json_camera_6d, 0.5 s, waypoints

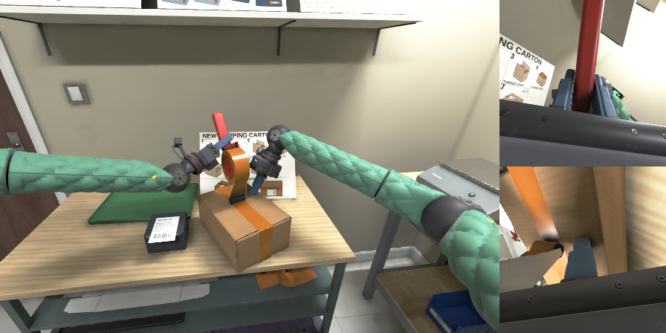R 15 88 813, -42 90 13, 72 24 65, 0. L -77 -89 763, 67 -59 45, 47 -13 -87, 24. Base. Camera 573, 0 -90 -44
{"right": {"position": [0.015, 0.088, 0.813], "rotation": [-0.554, -0.367, 0.747, 0.719, 0.241, 0.652], "gripper": 0.000}, "left": {"position": [-0.077, -0.089, 0.763], "rotation": [-0.574, -0.797, -0.190, 0.469, -0.130, -0.874], "gripper": 0.024}, "base": [0.000, 0.000, 0.000]}

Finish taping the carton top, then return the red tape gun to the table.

{"right": {"position": [0.014, 0.096, 0.816], "rotation": [-0.554, -0.365, 0.748, 0.722, 0.238, 0.650], "gripper": 0.000}, "left": {"position": [-0.135, -0.100, 0.857], "rotation": [-0.680, -0.733, 0.034, 0.382, -0.393, -0.837], "gripper": 0.000}, "base": [0.000, 0.000, 0.000]}
